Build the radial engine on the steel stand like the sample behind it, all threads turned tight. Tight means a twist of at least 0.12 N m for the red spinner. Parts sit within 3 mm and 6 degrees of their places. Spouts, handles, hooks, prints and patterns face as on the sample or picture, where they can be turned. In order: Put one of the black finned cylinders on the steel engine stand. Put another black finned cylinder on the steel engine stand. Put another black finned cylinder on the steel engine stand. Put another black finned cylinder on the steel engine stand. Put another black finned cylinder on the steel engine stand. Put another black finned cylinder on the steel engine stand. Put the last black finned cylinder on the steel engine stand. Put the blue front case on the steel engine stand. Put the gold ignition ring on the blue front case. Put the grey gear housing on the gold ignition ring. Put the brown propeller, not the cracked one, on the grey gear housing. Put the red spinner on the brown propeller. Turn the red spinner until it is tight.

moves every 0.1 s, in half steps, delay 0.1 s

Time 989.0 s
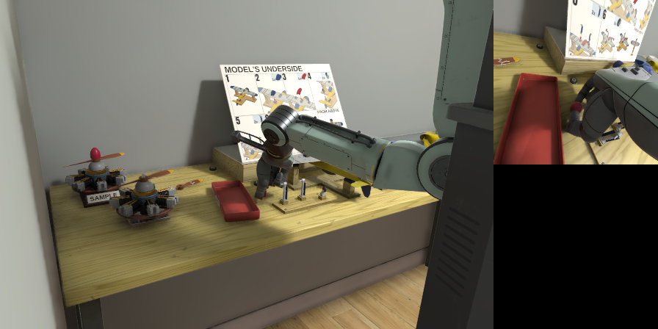C518 R511598482480598506528500596009t522536628i524575631m508553576r487550568e584546393

R465434485508492502500
R451432478512488504500
R438438471513486504500
R428448466514484507500
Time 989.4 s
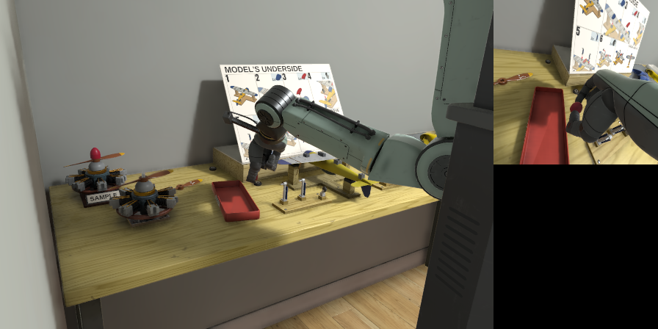C518 R505585480478597510523495597010t522536628i524575631m508554576r487552568e583546394

R422456463511484505500
R420464464506484505500
R415472464503484504500
R413476463501484503500
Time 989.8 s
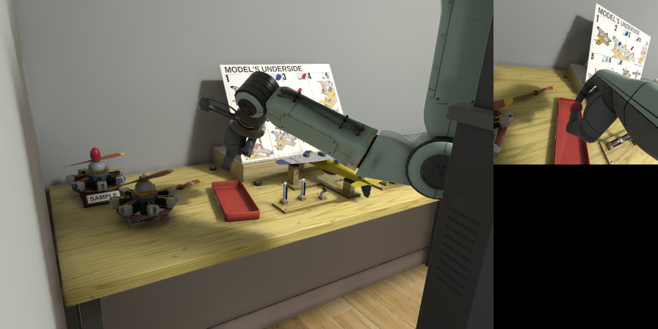C518 R486573471472595516511486598010t522536628i524575631m508554576r487552568e579547398

R413480463498482504500
R414486461497482501500
R413490463496482500500
R412494465493482496500
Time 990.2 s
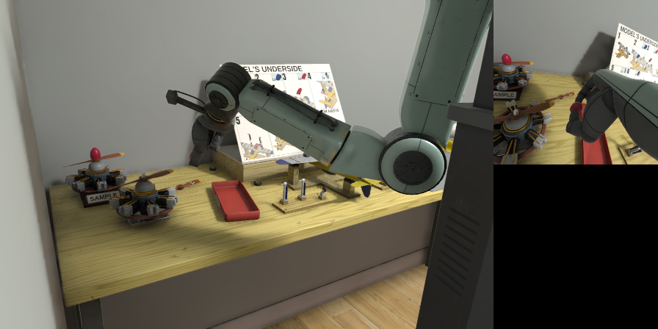C518 R466568463470594513498486599010t522536628i524575631m508554576r487552568e567546402

R416496467490480493500
R421500470488480492500
R436504477488482492500
R454508481490486493500
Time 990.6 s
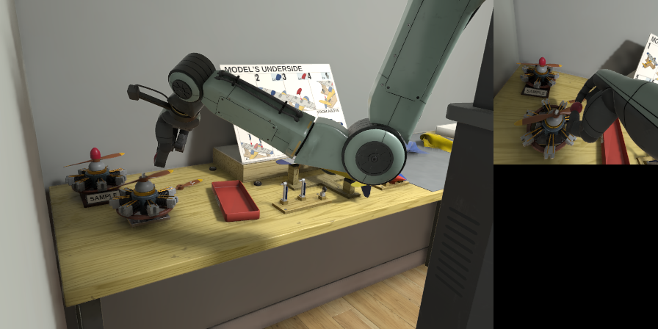C518 R448568455473596503484493598010t522536628i524575631m508554576r487552568e552543405

R474512489494492495500
R491514496
R498508499
hold
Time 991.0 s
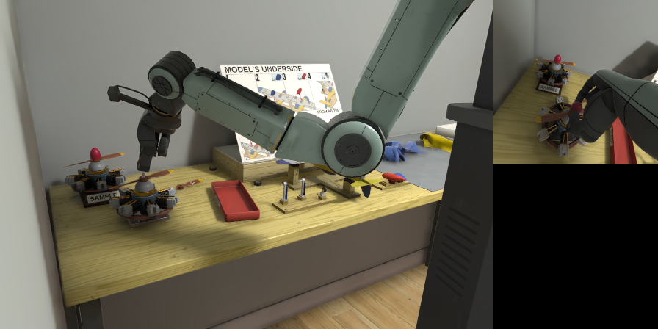C518 R441570452478597496477498597010t522536628i524575631m508554576r487552568e545541406

hold
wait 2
R500502500
R500504500499500497500
R500504500499500493500
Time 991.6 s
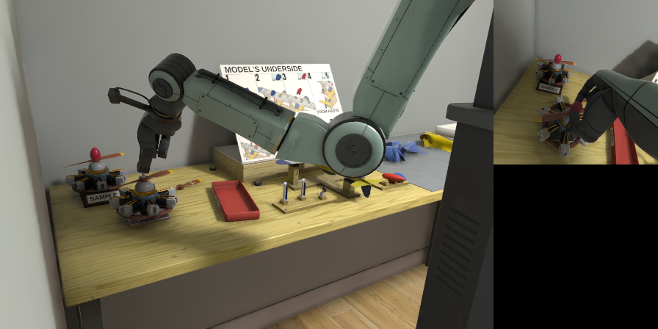C518 R441571452478597496477499597010t522536628i524575631m508554576r487552568e545541406

R499504502499500493500
R499506502498500495500
R500508500
R501508498
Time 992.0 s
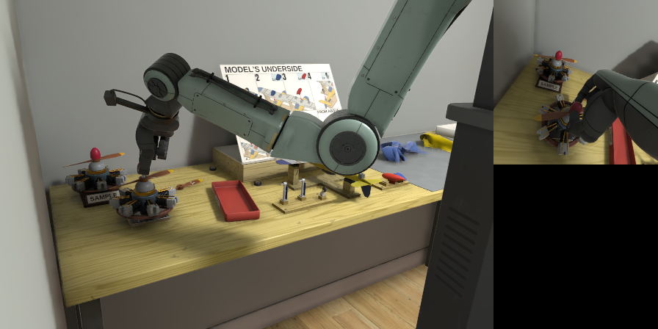C518 R441573452482598495477501597010t522536628i524575631m508554576r487552568e543540407

R501508498
R500508500
hold
hold
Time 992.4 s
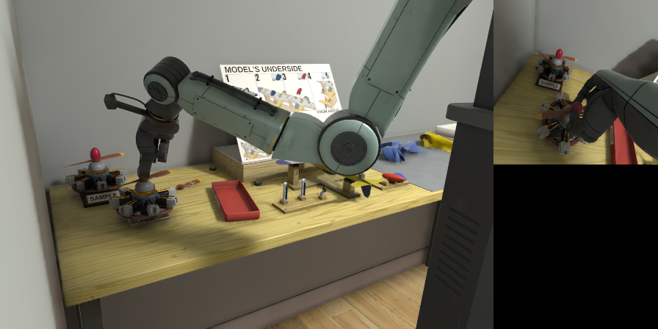C518 R441574452482598495477501597010t522536628i524575631m508554576r487552568e543540407

hold
Rt501503499i501497498
Rt500501500i500499500
Rt500499500i500501500
hold
R499502502501500498500t500499500i500501500
R500500500503500495500t500498500i500501500
R500500500504500488500t500497500i500502500
R499500502505500485500
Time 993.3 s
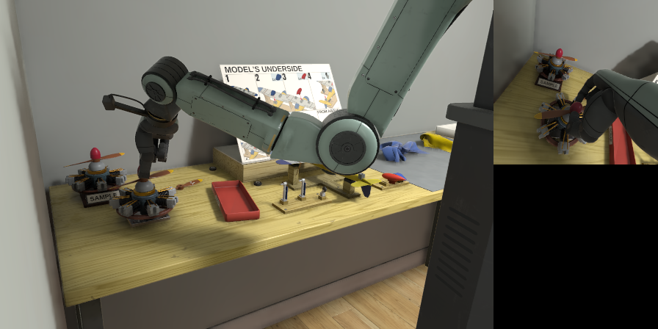C518 R441574452485599496477500597013t522534628i524577631m508554576r487552568e543540406

R499500502505500485500t500499500i500502500m500499502r500499502
R500500500504500484500t500501500m500499507r500498506
R500498500504500488500i499501500r500499506
R500500500504496493500m500500507r500499506
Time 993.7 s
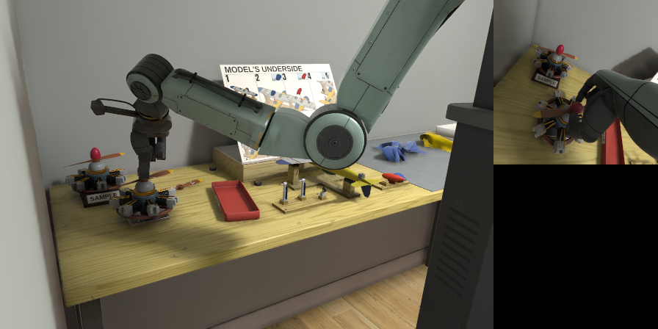C518 R441574452497600500477499597015t522532628i524580631m508553580r487550572e537538407

R500500500502478496500t500501500m500499506r500498505
R499498502498460499500
R501498503497446501500
R501500503499436502500
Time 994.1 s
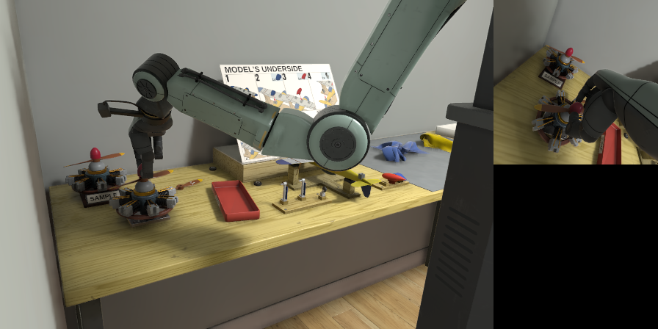C518 R441574452499600500457500590014t522533629i523580631m508552587r487548577e539539407

R499500502499434502500
R498500504499434502500
R496500503499434502500
R497500501497434501500
